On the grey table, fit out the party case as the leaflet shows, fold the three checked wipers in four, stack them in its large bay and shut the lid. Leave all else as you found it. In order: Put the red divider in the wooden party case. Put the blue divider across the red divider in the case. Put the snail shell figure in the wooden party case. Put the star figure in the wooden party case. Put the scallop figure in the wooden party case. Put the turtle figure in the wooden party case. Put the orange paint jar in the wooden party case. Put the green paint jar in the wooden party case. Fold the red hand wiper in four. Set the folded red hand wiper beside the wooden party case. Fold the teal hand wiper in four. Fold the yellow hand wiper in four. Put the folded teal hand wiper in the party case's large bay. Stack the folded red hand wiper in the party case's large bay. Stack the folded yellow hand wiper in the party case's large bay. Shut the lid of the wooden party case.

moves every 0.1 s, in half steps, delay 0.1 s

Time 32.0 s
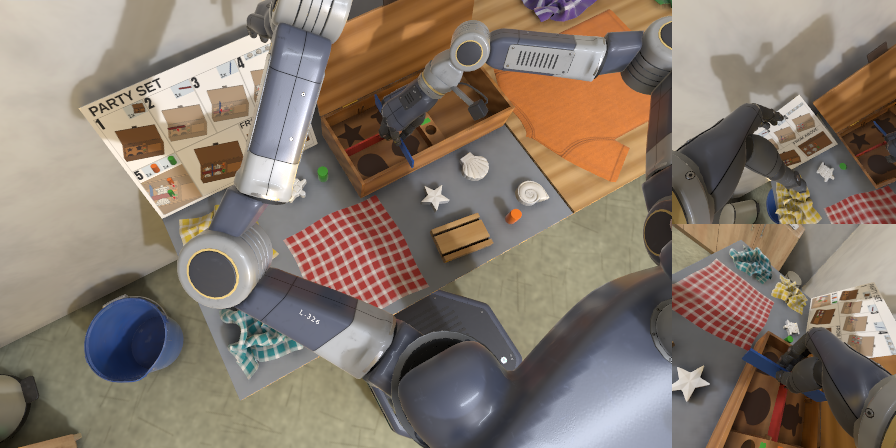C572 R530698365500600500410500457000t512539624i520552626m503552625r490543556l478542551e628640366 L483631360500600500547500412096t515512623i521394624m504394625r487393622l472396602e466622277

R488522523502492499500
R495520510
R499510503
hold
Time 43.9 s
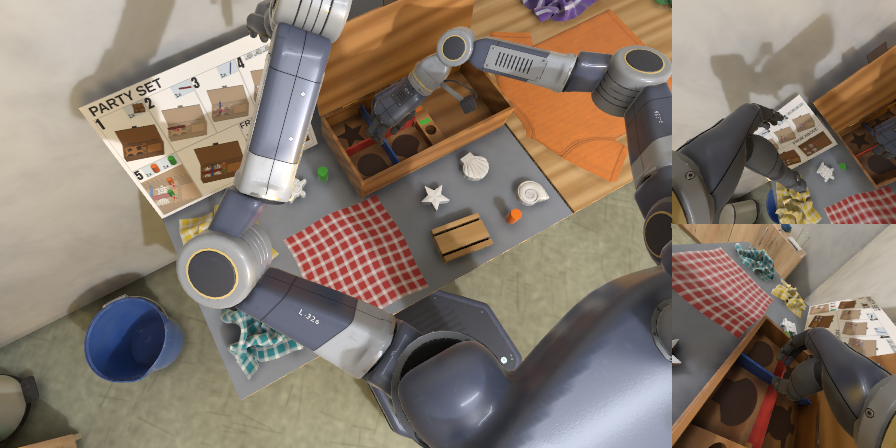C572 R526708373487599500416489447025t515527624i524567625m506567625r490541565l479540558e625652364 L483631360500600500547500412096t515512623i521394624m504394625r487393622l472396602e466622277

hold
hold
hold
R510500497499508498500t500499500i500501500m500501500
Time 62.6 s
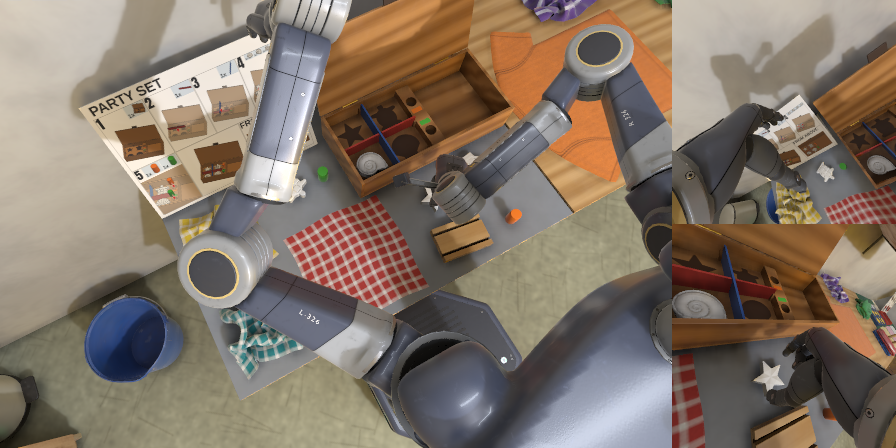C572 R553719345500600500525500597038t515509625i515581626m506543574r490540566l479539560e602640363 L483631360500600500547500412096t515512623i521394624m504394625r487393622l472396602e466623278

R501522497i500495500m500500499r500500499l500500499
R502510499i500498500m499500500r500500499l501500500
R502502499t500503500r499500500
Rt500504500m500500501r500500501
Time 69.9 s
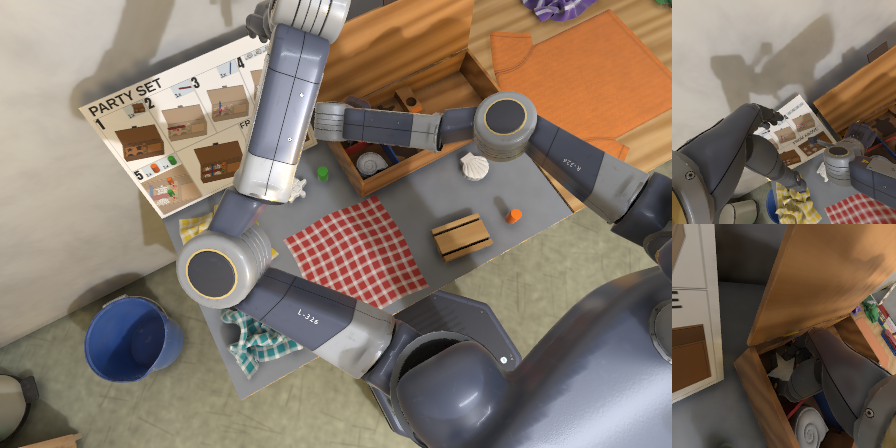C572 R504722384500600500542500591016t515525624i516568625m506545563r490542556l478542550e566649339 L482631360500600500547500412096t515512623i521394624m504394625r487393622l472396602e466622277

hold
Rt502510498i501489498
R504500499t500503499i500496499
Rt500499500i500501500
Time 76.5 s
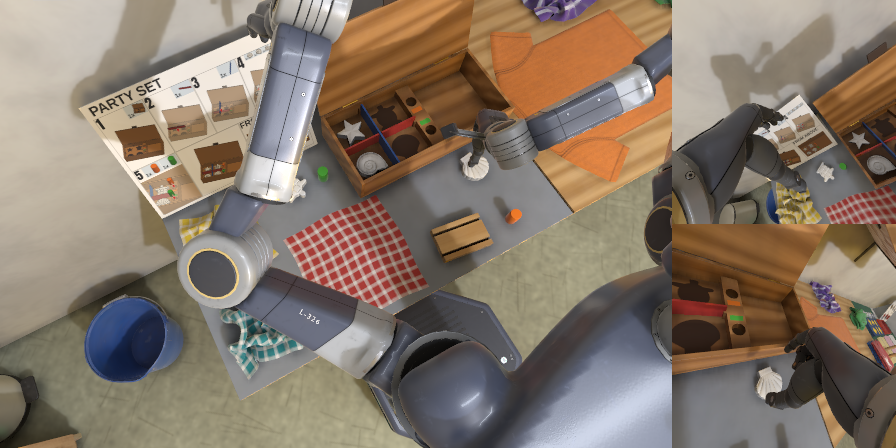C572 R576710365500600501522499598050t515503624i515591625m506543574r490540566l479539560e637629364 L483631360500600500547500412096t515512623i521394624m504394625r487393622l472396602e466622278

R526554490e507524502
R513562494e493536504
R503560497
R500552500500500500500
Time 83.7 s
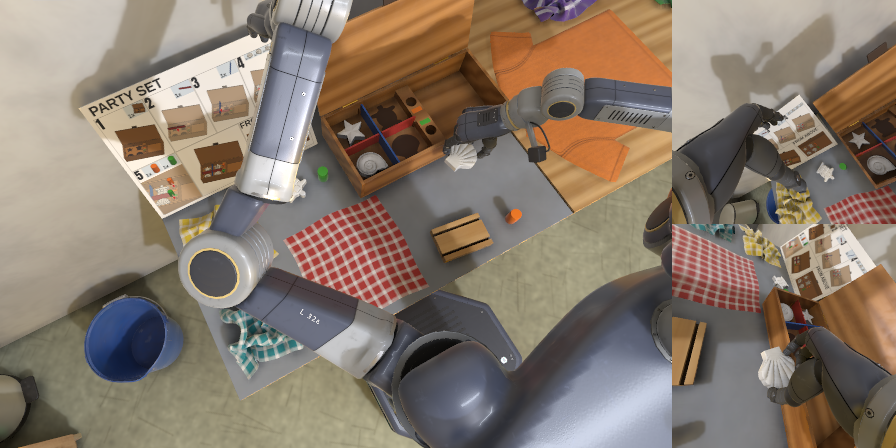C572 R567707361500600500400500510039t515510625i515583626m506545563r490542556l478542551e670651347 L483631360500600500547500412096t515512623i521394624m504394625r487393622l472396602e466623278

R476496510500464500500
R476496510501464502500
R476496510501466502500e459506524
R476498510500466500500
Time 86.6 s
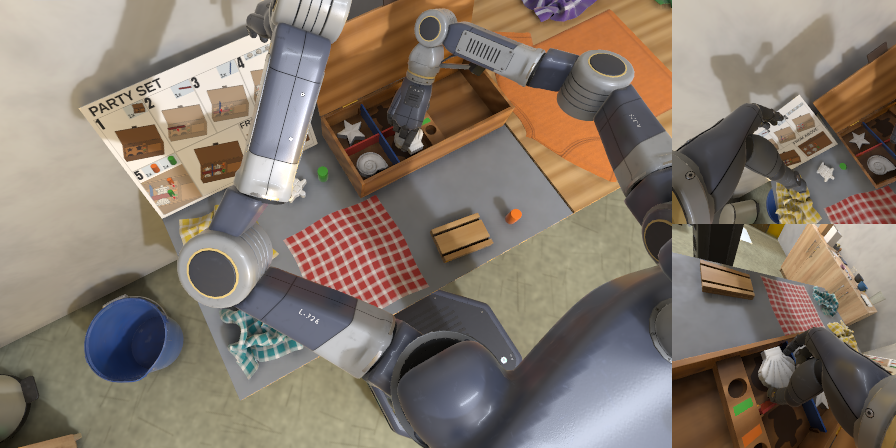C572 R539714375500600500465500406039t515510625i515583626m506545563r490542556l478542551e610654363 L483631360500600500547500412096t515512623i521394624m504394625r487393622l472396602e466623278

R501524497
R501522497
R501520497
R501514497
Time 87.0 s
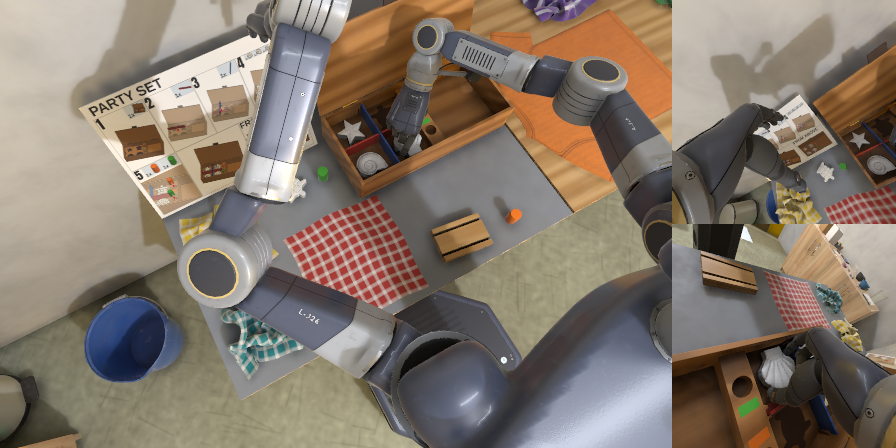C572 R539720375500600500465500406039t515510625i515583626m506545563r490542556l478542551e609657362 L483631360500600500547500412096t515512623i521394624m504394625r487393622l472396602e466623278

R501508497
hold
R501500497
hold
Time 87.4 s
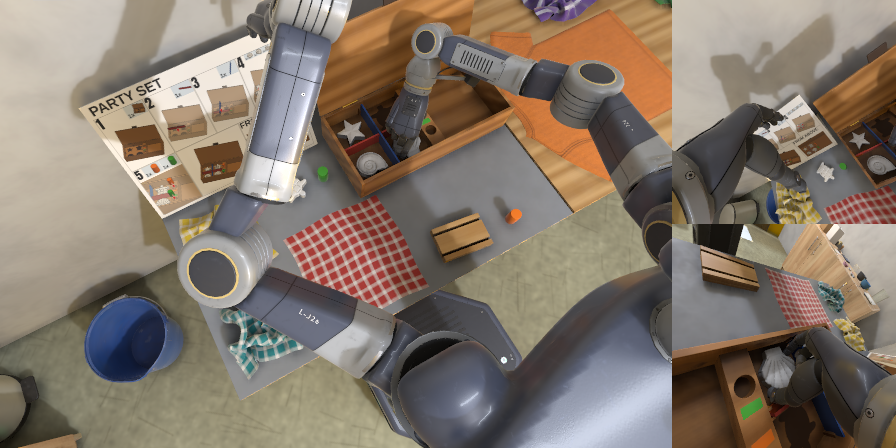C572 R539722375500600500465500406039t515510625i515583626m506545563r490542556l478542551e608658362 L483631360500600500547500412096t515512623i521394624m504394625r487393622l472396602e466622278

hold
Rt500508500i501492500
Rt500501500i500500501
Rt500499500i500502500
Rt500497500i500503500
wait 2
Rm500499504r500500503l500498503
Rm500498507r500499503l500499503
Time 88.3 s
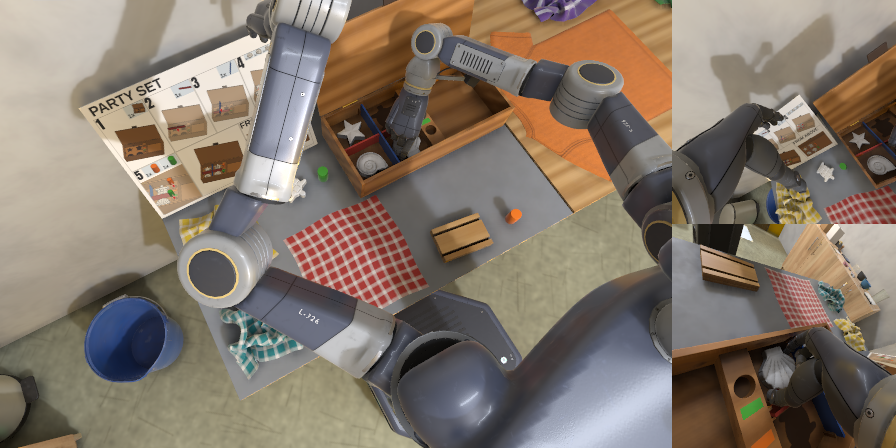C572 R539722375500600500465500406044t515507625i515586626m506545563r490542556l478542551e608658362 L483631360500600500547500412096t515512623i521394624m504394625r487393622l472396602e466623278

Rm500498507r500498507l501497504
Rm500500506r500500504l501499505
R502496499m500500505r500500504l500500503
R502486499i500501500r500500502l500500503e495484504
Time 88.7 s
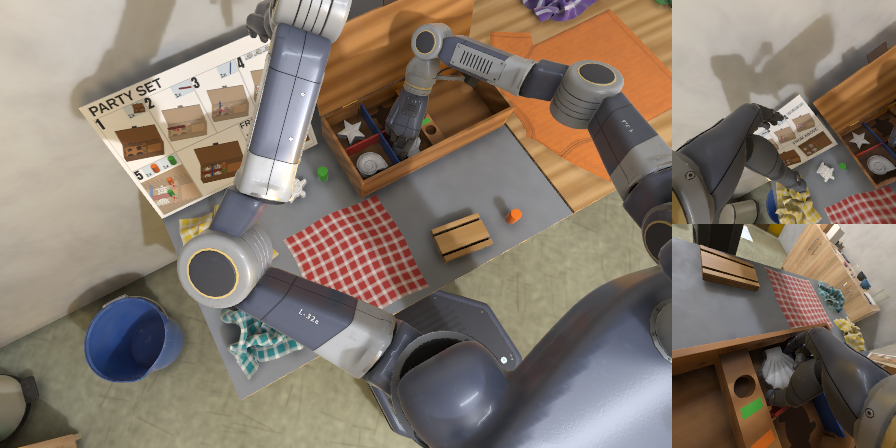C572 R539722375500600500465500406043t515506625i515586626m506543571r490541562l478539556e608658362 L483631360500600500547500412096t515512623i521394624m504394625r487393622l472396602e466623278

R501470497m500500502r500500502e499482504
R501452497r500500502e504480505
R503442497l501500501e502476508
R502440499l501500501e501470508
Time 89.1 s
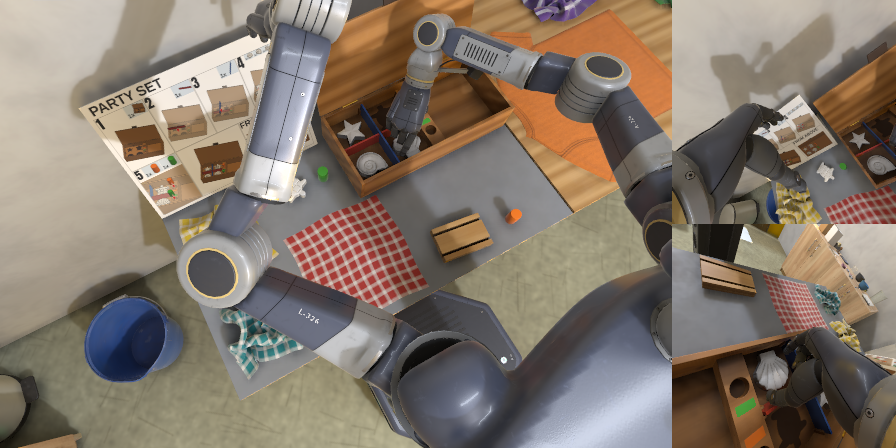C572 R539715375500600500465500406044t515506625i515587626m506543574r490541565l478539559e609655363 L483631360500600500547500412096t515512623i521394624m504394625r487393622l472396602e466622277

R501448497r500499501
R501462497
R501472497
hold
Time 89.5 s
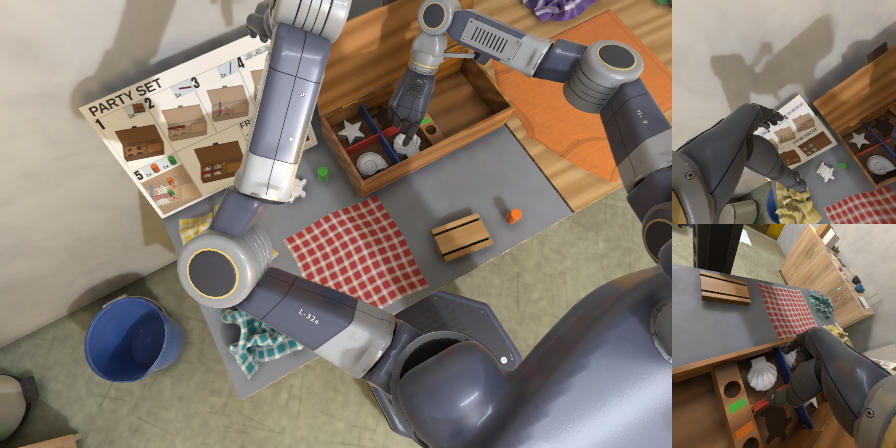C572 R539705375500600500465500406044t515506625i515587626m506543574r490540566l479539559e611650364 L483631360500600500547500412096t515512623i521394624m504394625r487393622l472396602e466623278

hold
hold
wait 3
R503498497
hold
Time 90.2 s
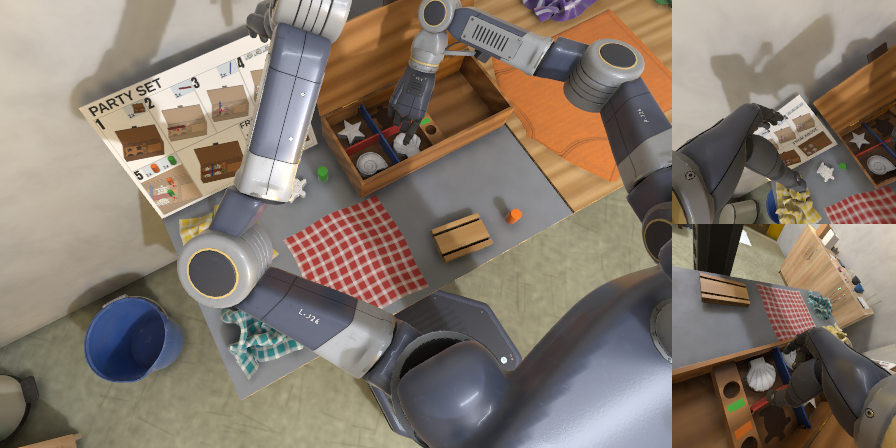C572 R539704375500600500465500406044t515506625i515587626m506543574r490540566l479539559e611649364 L483631360500600500547500412096t515512623i521394624m504394625r487393622l472396602e466622278

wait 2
Lm500501500
Li498500500m500515500r500508501l500501501
Li496500500m500547485r500538496l502520507
Li495500500m501555465r502563471l505552498
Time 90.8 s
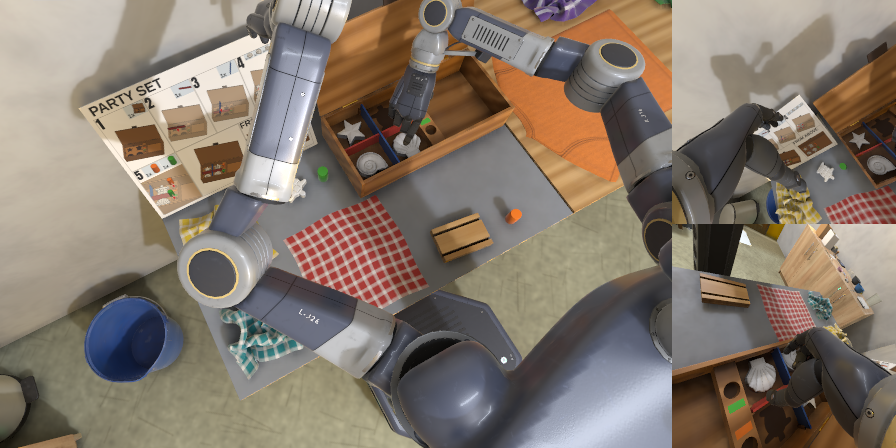C572 R539704375500600500465500406044t515506625i515587626m506543574r490540566l479539559e611649364 L483631360500600500547500412096t515512623i520394624m504404625r488399622l472397603e466623278

Lm502540453r502553451l507562471
Li498500500m502517465r502525452l505540452
Lr501504474l502513464
Ll500500483
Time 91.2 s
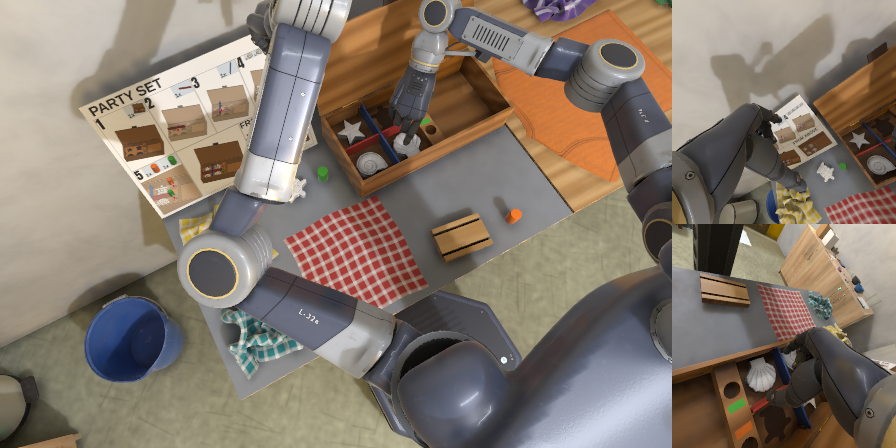C572 R539704375500600500465500406044t515506625i515587626m506543574r490540566l479539559e611649364 L483631360500600500547500412072t515512623i516395624m506456577r490460571l479462569e466623278

Lr500500498
R506498498500502500500i500502500 L501504497500496500500t500499500r500500498l500499497
R513496494500506500500t500505500i500497500m500500499r500500499l500500499 L499512496500490500500
R524494490500510500500t500499500i500502500m500501500r501500500l500500501 L496524495500480500500t500496501i500504501m500500499
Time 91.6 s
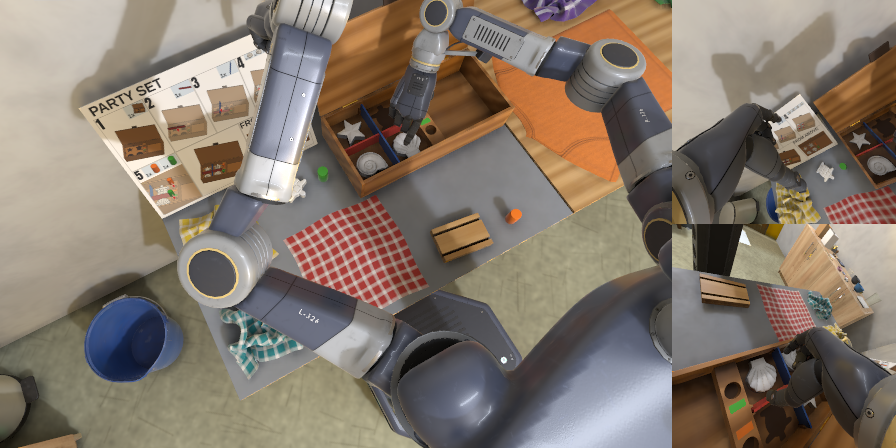C572 R540704375500600500464500407044t515506625i515588626m506543574r490540566l479539559e611649364 L482632360500600500549500413071t515511623i515394624m506457575r490460567l478461560e466623278

R533490485500516500500t500504500i500497500m500500499r500500499l500500499 L493534492500470500500t500499501i500502501
R539488483500518500500t500500499i500500499m500500501r500500501l500500501 L493542492500466500500t500498501i500502501e498510501
R538488482500518500500t500501500 L491542492501466502500
R538488482500520500500t500501500 L491542490501466502500t500498501i500502501
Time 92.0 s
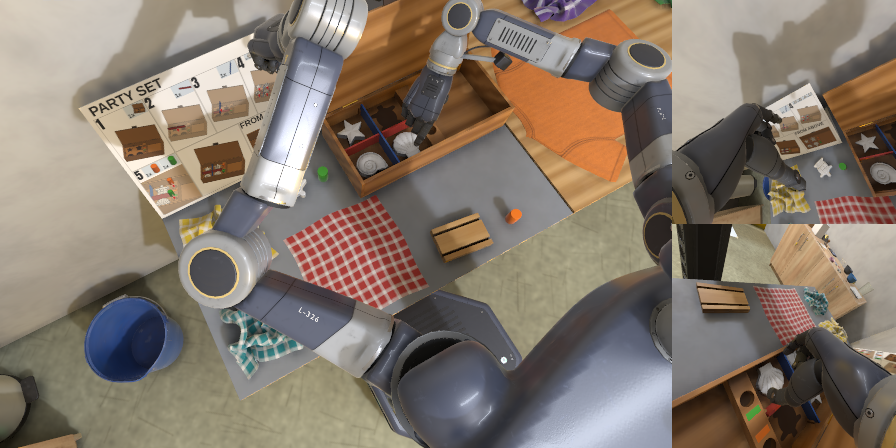C572 R547702372500600501454501411040t515509624i515586625m506543574r490540566l478539559e623650365 L481640359500600500567500426068t515509624i515397625m506457574r490460566l478461560e466625277

R537488484498520501500t500506500i500494500m500500499r500500499l501500499 L491542490500466500500
R537486484498520501500t500501500i500497500m500501500r500500499l501500500e554498493 L491542492500464500500t500498501i500502501e502506508
R537486484500518500500t500503500i500494500m500500499l500500499 L491542492500464500500t500492502i500507502m500500499r500500499l501500499e504494505
R539488483500518500500t500499500i500500501m500500501r500500501l500500501 L491542490500466500500t500497501i500502501m500499500r500499500l501500500e503490501
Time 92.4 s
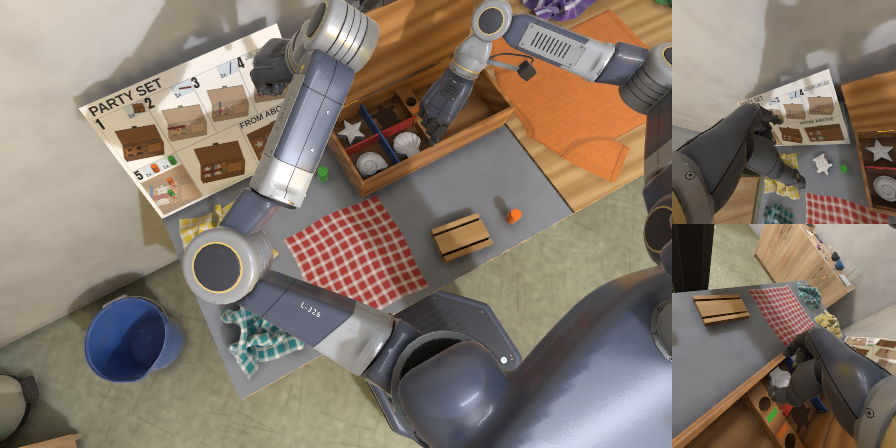C572 R554699369500600500441500419036t515512624i515582625m506544574r490540565l479539559e636651364 L478650358500600500584500446064t515507625i515400626m506457574r490460566l478461560e466627278

R538490482500520500500i500501500l500500501 L491542490500466500500t500490502i500509502m500500499r500500498l501500499e506486504
R538490480500520500500i500501500l501500500 L491542490500466500500t500501499i500499499m500500501r500500501l500500501e509482510
R538490480500518500500 L491540492500464500500e510486512
R536492476500516500500t500503500i500497500m500500499r500500499l500500499 L491540492500464500500t499503498i499495498r500500501e511490513
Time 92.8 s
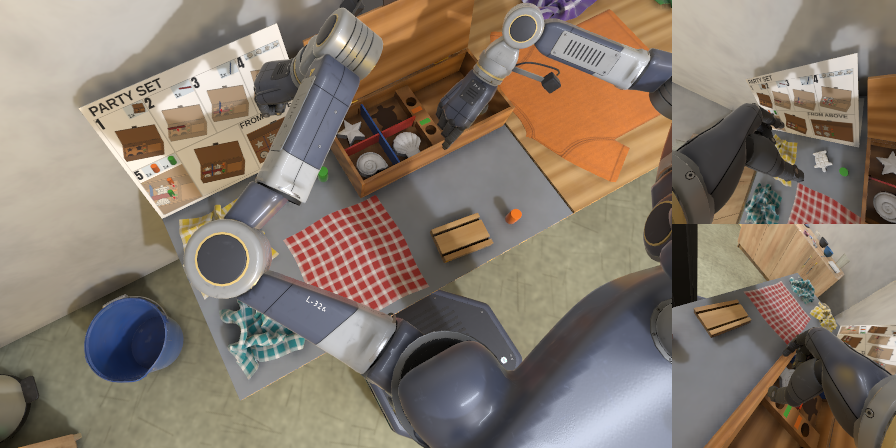C572 R563697365500600500430500429036t515512624i515582625m506544575r490540566l479539560e649651360 L476659356500600500595500470054t515501626i516408627m506457574r490460566l479461559e467624279

R535496472500514500500t500508500i500493500m500500497r500500497l500500498 L491542490500466500500t499500499e511490515
R534498468500512500500t500503500i500497500m500500499r500500499l499500500 L491542490500466500500t500498499e511494515
R535498466500512500500t500499500i500501500m500500501r500500501l500500501 L493542492500466500500t500498500i500494498e514494519
R535498466498512501500 L493540492500466500500t500492501i501500500m500500499r500500499l500500499e518492524
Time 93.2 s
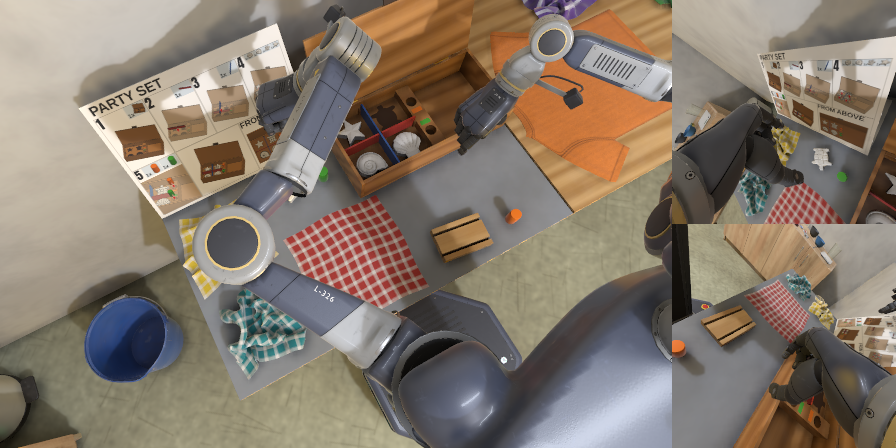C572 R570696359500600501423500437029t515516624i515578625m506544573r490540565l478539559e659651355 L474669355500600500600500496054t515501624i515407627m506457574r490460566l479461560e469622281

R535498466498512501500 L494540494500466500500t500498500i500494498m499500500r500500499e517494522
R535500464499512498500t500500499i500499500 L494540494500464500500t500499500i500501498m500500501r500500499e518500524
R533500464499512498500t500501500i500499500 L496540493500464500500t501494500i500499500m500500499e519504526
R533498464500512500500t500503500i500497500 L496540493500466500500t500499500i500495498m501500500r500500501e519508527
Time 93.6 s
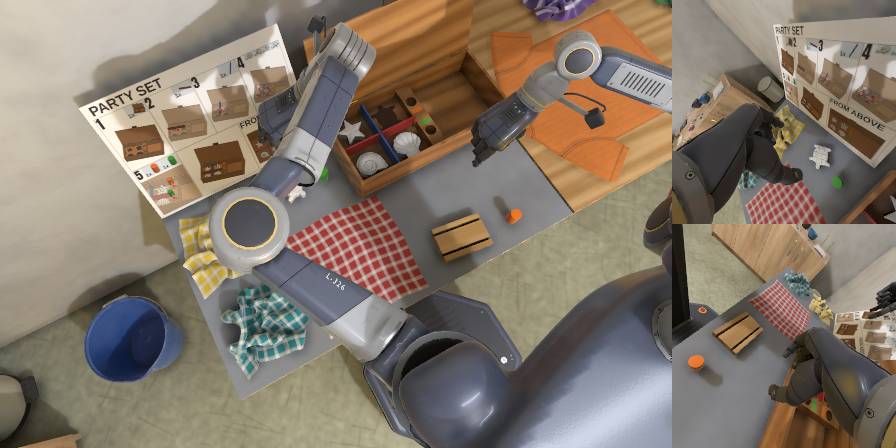C572 R578696352500600500417500444032t515514624i515579625m506544574r490540566l479539560e669652348 L473678354500600500597500523051t515498625i515408627m506457574r490460565l478461559e472621286

R533498464500512500500t500501500i500499500 L496540493500466500500i500499499e516516522
R535500464500512500500 L496540493500466500500t500502500i500505499m500500501e516520524
R535500466500512500500 L496540493500466500500e516524524
R533500466500512500500t500501500 L496540493500466500500t500499500
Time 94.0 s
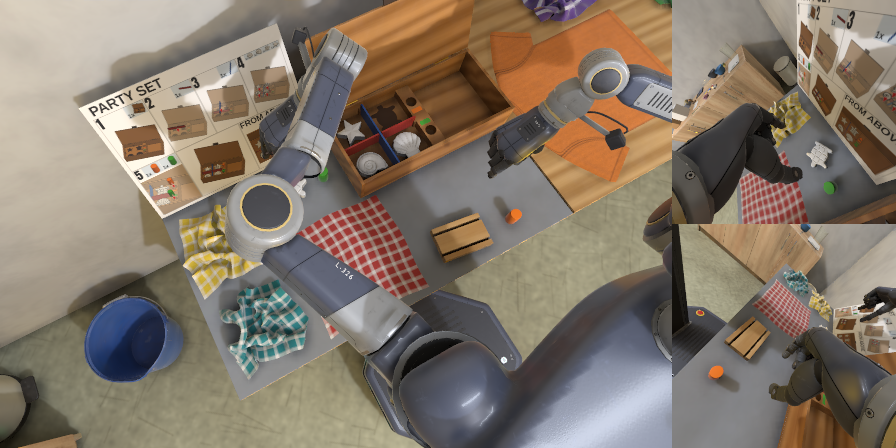C572 R586696344500600500412500453030t515515624i515578625m506544574r490540566l479539560e681652336 L472688353500600500587500550048t515496625i515411627m506457574r490460566l478461559e476625292

R533498464500512500500 L496542493500464500500t500494500i500498500m500500499r500500499
R535498464500512500500t500503500i500497500 L496542493500464500500t500483499i500508501m500500497r500500497l501499498
R535500464500512500500t500507499i500492499m500500497r500500497l500500498e534496441 L496540493500466500500t500499499i500502499m499500500r500499500l501500500
R531500467500512500500t500502500i500497500m500500499r500500499l500500499 L496536493502468499500t500504500i500498499m500500501r500500501
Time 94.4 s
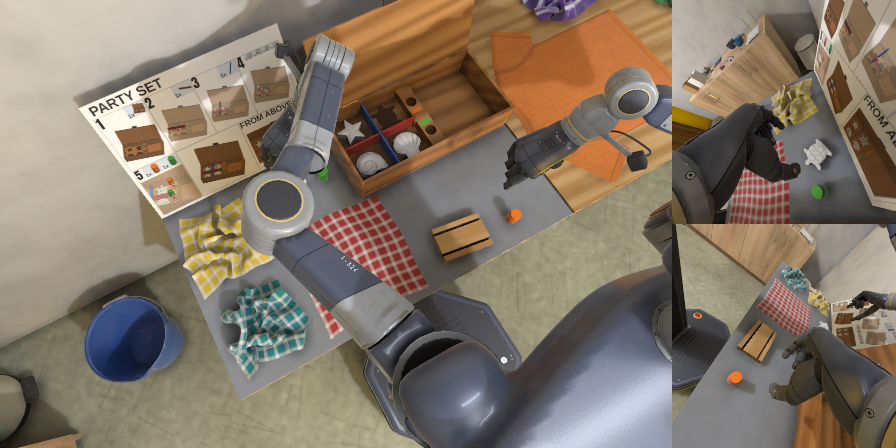C572 R593696338500600500408500460028t515517624i515576625m506544574r490540566l479539560e687653327 L471696352500600500573500569036t515486624i515414627m506457573r490460565l479460558e478631295

R528498470499510498500t500498500i500502500m500500501r500500501l501500500 L496534493502472499500i500498499
R524498476499508498500t500497501m500500502l500500501 L496528493500476500500t500502500i500502499l500500501
R517500482500506500500l500500501 L497520497500482500500i500503500
R509500489 L499510498500490500500
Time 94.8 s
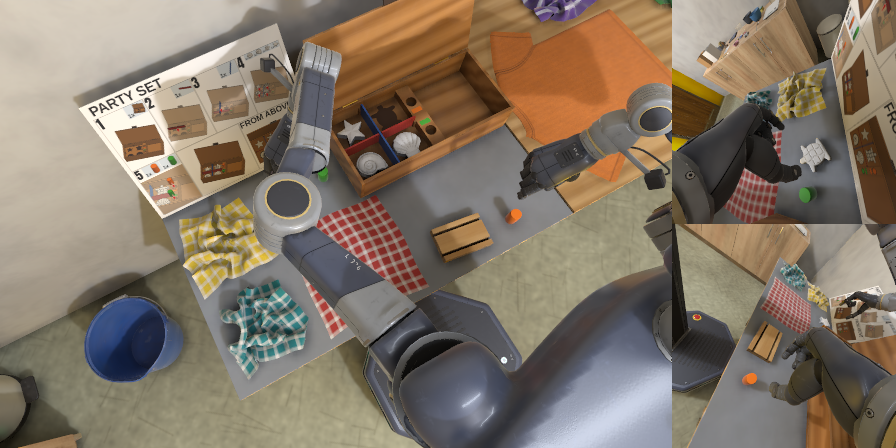C572 R599696332500600500405500467027t515517624i515576625m506544574r490540566l479539559e692652315 L470703351500600500557500582043t515493624i515414625m506457574r490460566l479461559e481637298

L499504496
hold
hold
hold
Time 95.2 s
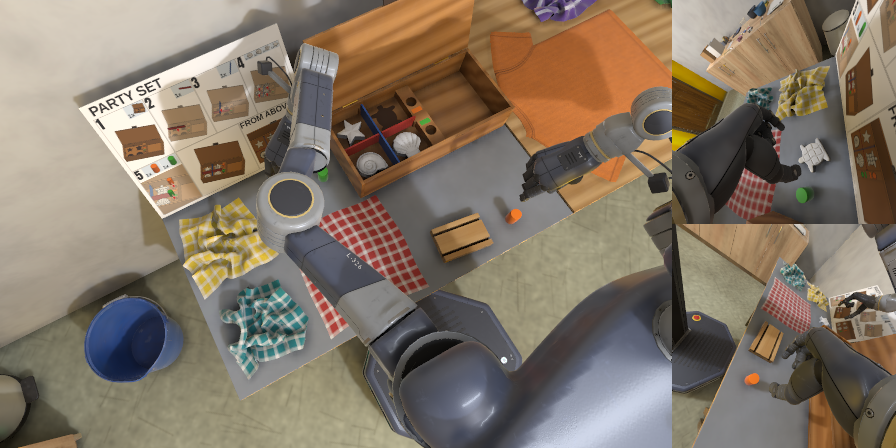C572 R599696331500600500405500468028t515517625i515577625m506544574r490540566l478539560e693653312 L470704351500600500555500584042t515492624i515414626m506457574r490460566l479461560e482638298

L501498497
hold
L501496497
hold
L501498496
hold
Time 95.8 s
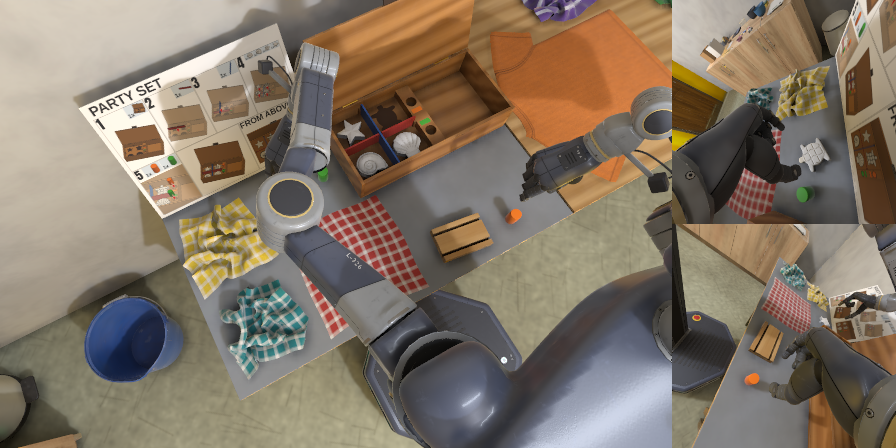C572 R599696332500600500405500468028t515517625i515577625m506544574r490540566l478539560e693653312 L470704351500600500555500584042t515492624i515414626m506457574r490460566l479461560e481638298

hold
R501500496 L499500498
R501508497e501506502 L499508498e503506503
R499524498e499522504 L499524496e503522501
R499540498e499538504 L499540498e503538501
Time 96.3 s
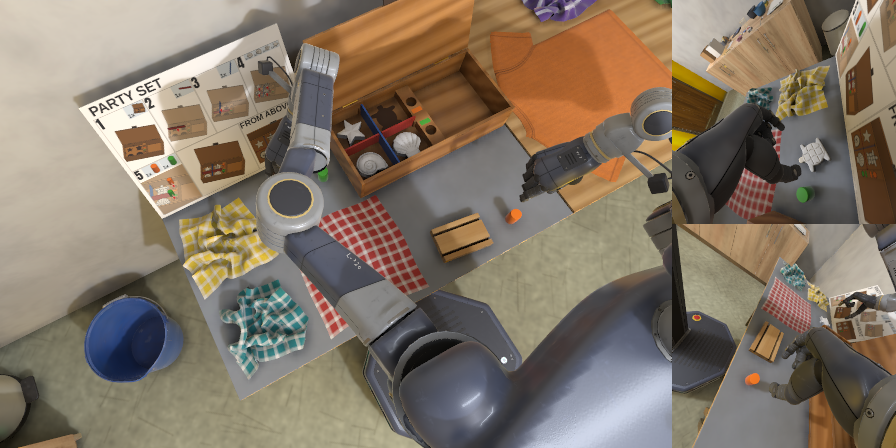C572 R599697331500600500405500468028t515517625i515577625m506544574r490540566l478539560e693653312 L470705351500600500555500584042t515492624i515414626m506457574r490460566l479461560e482639298

R499550498e499548503 L499550498e503548501
R501550497e498550501 L499552498e503550501
R501548497e498548501 L499548496e503550501
R499540498e499542503 L501540496e501544502
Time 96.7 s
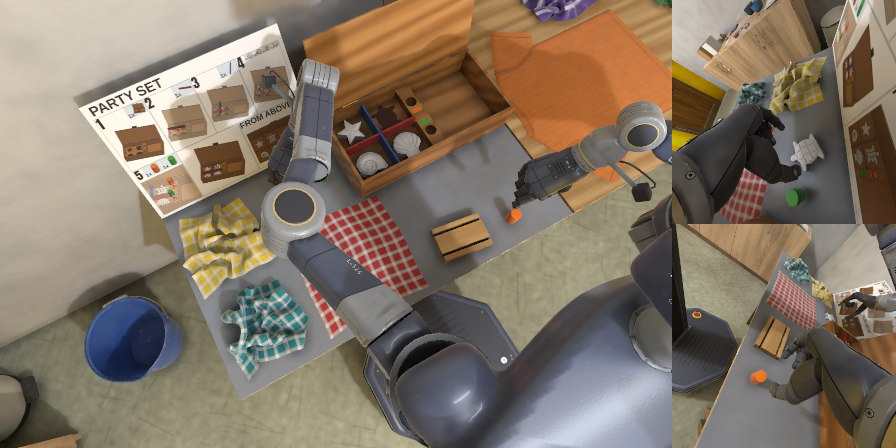C572 R599708331500600500405500468028t515517625i515577625m506544574r490540566l478539560e693663312 L470715351500600500555500584042t515492624i515414626m506457574r490460566l479461560e482648299

R499528498e500532506 L501526497e500534500
Re500518506 L499510498
hold
hold
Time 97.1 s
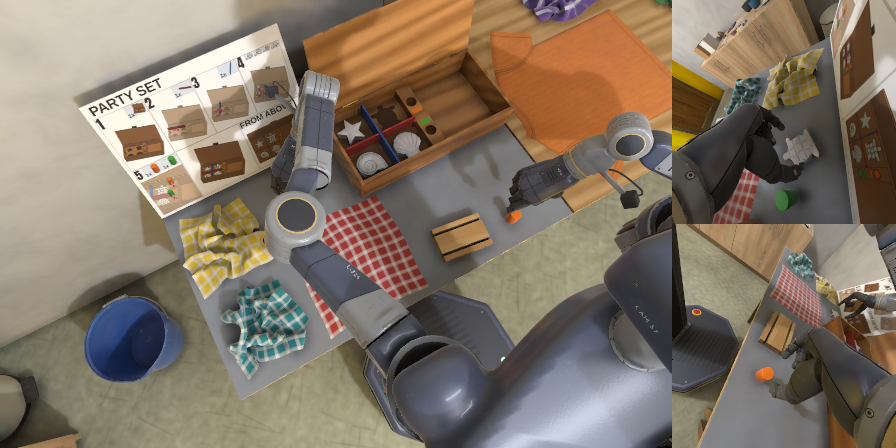C572 R599714332500600500405500468028t515517625i515577625m506544574r490540566l478539560e693670312 L470721351500600500555500584042t515492624i515414626m506457574r490460566l479461560e482655298

hold
hold
L499508498
L499516498
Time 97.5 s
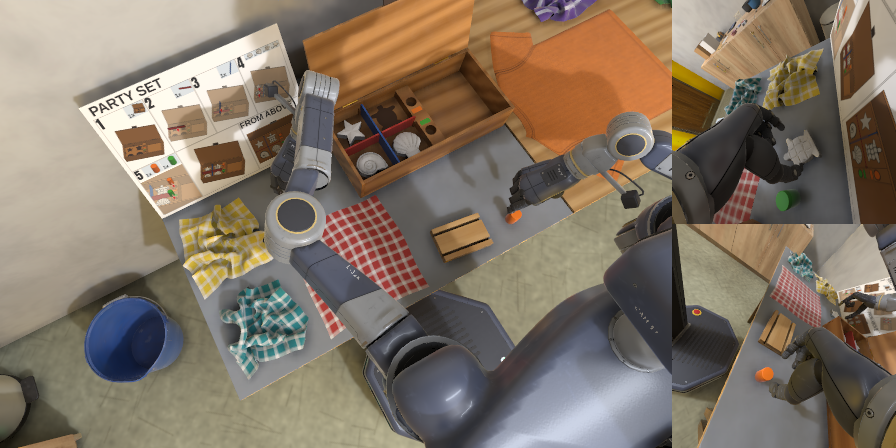C572 R599714331500600500405500468028t515517625i515577625m506544574r490540566l478539560e693670312 L470721351500600500555500584042t515492624i515414626m506457574r490460566l479461560e482655298

L499524498t500495500i500504500m500500499r500500499l500500499
L499530498t500499500i500501500m499500500r499500500l501500500
L499530498502498499500t500496500i500503500m500500499r500500499l500500499
L499526498t500502500i500499500m500500501r500500501l500500501
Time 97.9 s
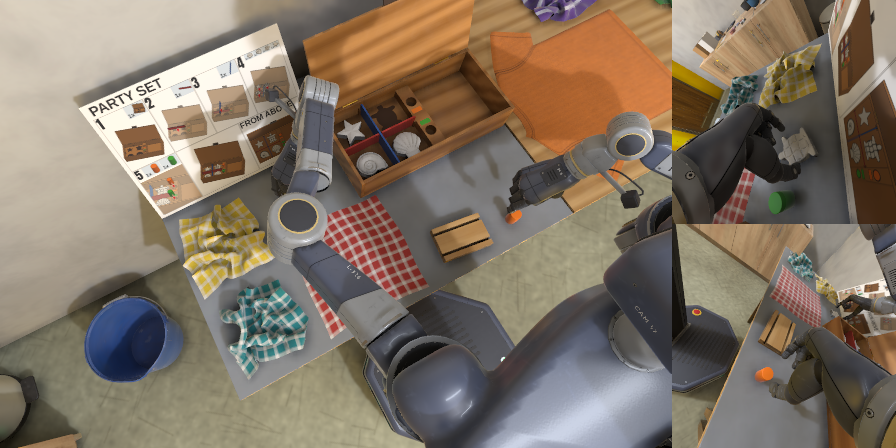C572 R599714331500600500405500468028t515517625i515577625m506544574r490540566l478539560e693670312 L470726351500600500555500584039t515490624i515416626m506457574r490460566l479461559e482658299

L499520498
L499514498
hold
Lr500500499
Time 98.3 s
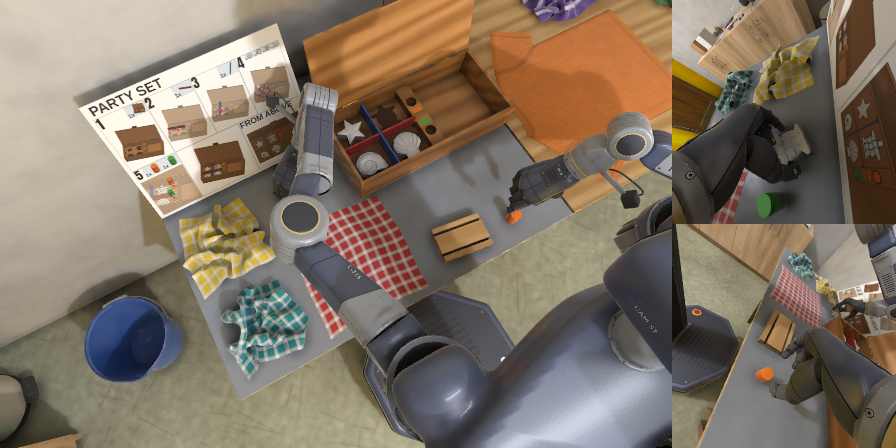C572 R599714331500600500405500468028t515517625i515577625m506544574r490540566l478539560e693670312 L470731351500600500554499584040t515491624i515415626m506457575r490460567l479461560e483661299

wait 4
L499500498
hold
L499500496
hold
hold
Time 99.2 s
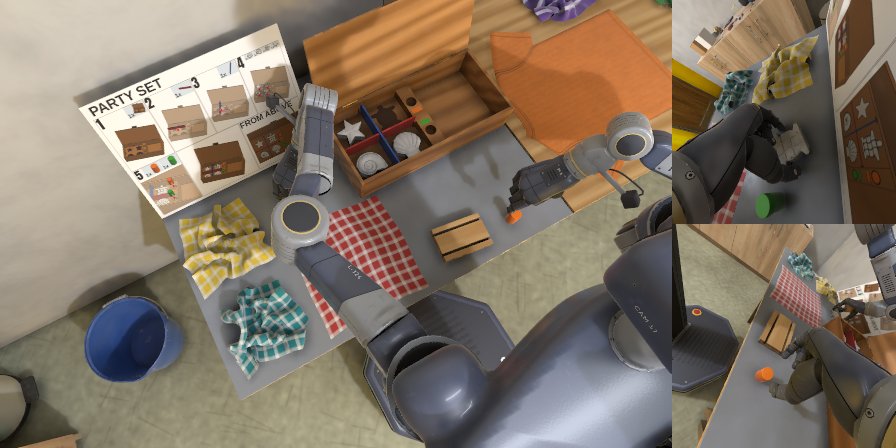C572 R599714331500600500405500468028t515517625i515577625m506544574r490540566l478539560e693670312 L470731351500600500554499584041t515492624i515415626m506457575r490460566l479461560e483661299

Lt500496500i500503500
Lt500495500i500504500
Lt500495500i500504500
Lt500496500i500504500
Lt500496500i500505500
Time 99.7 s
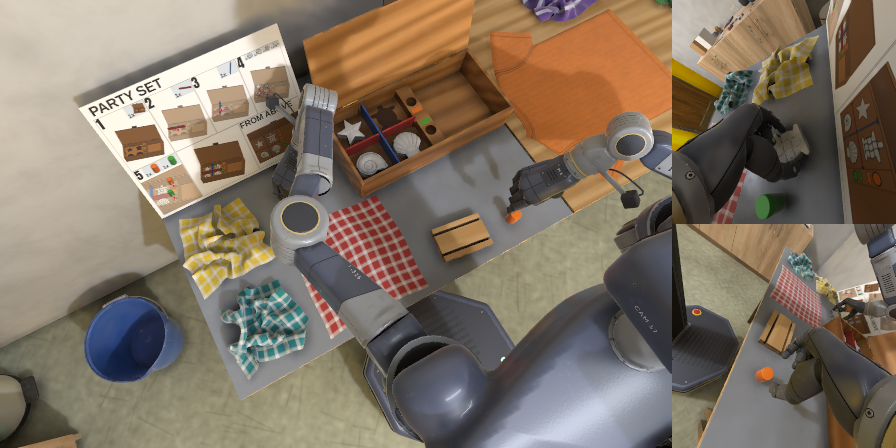C572 R599714331500600500405500468028t515517625i515577625m506544574r490540566l478539560e693670312 L470731351500600500554499584034t515487624i515419626m506457575r490460566l479461560e483661299

Li500505500
Lt500496500i500506500
Lt500498500i500504500m500500499l500500499
Lt501492499i501508498m500500497r500500498l500500498
Lt501486498i501513497r500500497l501500497
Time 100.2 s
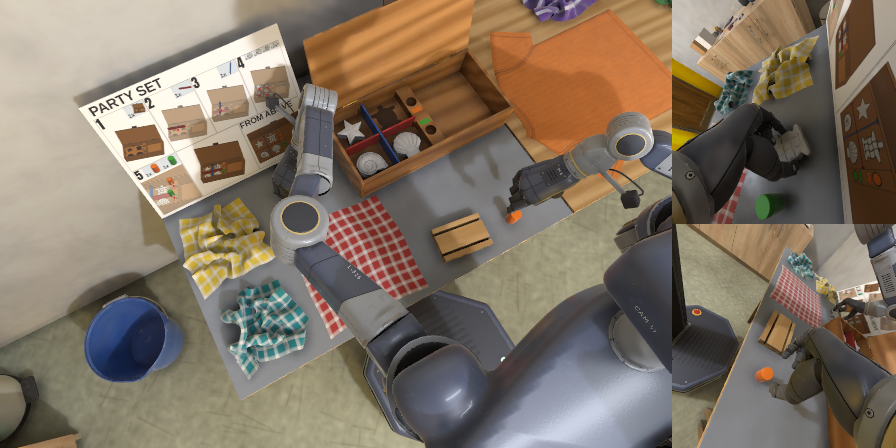C572 R599714331500600500405500468028t515517625i515577625m506544574r490540566l478539560e693670312 L470731351500600500554499584030t515485624i515423626m506457574r490460566l478461560e483661299

Lt501485498i501513498m500500497r500500497
Lt500484498i501515498m500500497r500500497l501499497
Lm500500497r500500497
Lm500500497r500500497l500500498
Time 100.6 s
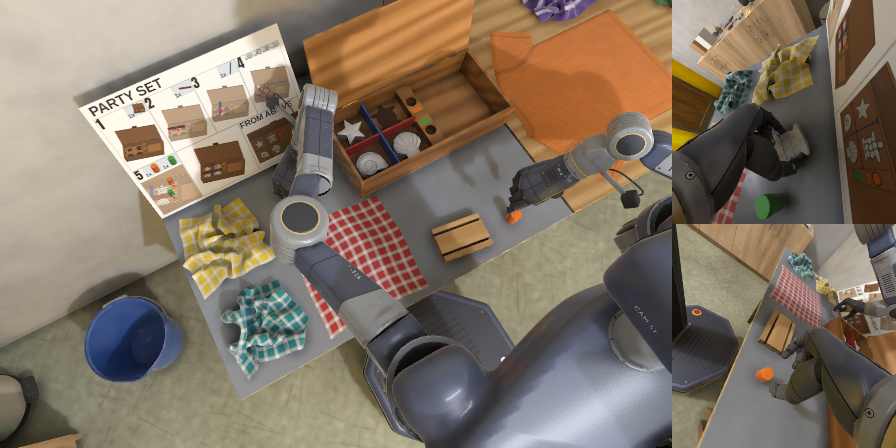C572 R599714331500600500405500468028t515517625i515577625m506544574r490540566l478539560e693670312 L470731351500600501554499584028t515484624i515424625m506456570r490460562l479460556e483661299

Lm500500497r500500497l500500498
L499496498500502500500
L499484496500508500500m500500497r500499497l500499498
L498470494501516502500
